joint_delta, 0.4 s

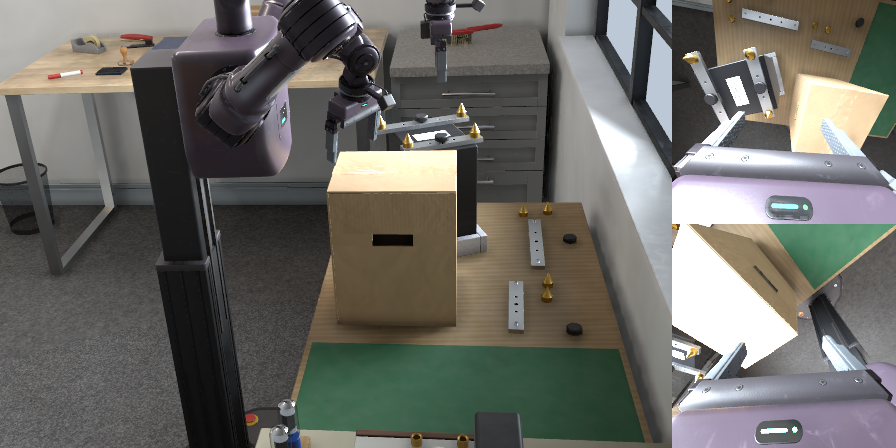R joints 137 33 -105 136 -51 37 -115, 274 -19 1160, -12 22 -97, -65 -75 -9, 110. L joints -26 141 36 102 -76 43 135, 468 286 1219, 0 0 -100, 0 -100 0, 110. Torso joints 809. Base. Camera 395 -1616 1790, -9 89 -45, 100 7 -7

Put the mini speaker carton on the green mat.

R345548604500468442787500 L499499500501501499501500 T501 B500500500
